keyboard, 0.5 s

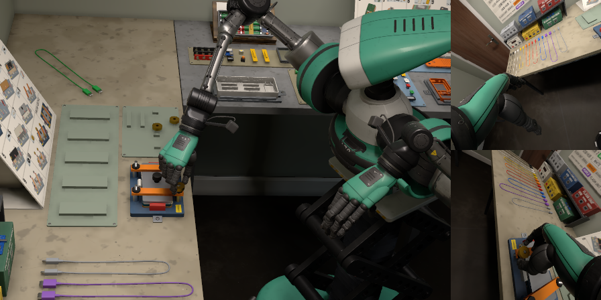R -2 1186 1500, 0 100 0, -50 0 -87, 21, tips 14 22 124, 15 72 125, 7 43 73, -10 41 65, -21 39 59. L 353 989 1181, -1 100 1, 88 0 47, 96, tips 15 12 123, 21 -106 124, 4 -106 125, -13 -107 122, -28 -104 102. Base. Camera 1247, 6 58 81, 100 -10 0

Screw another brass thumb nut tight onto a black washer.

R> a5 r30 w66 q2 thumb 1 -1 0 ring 0 0 1
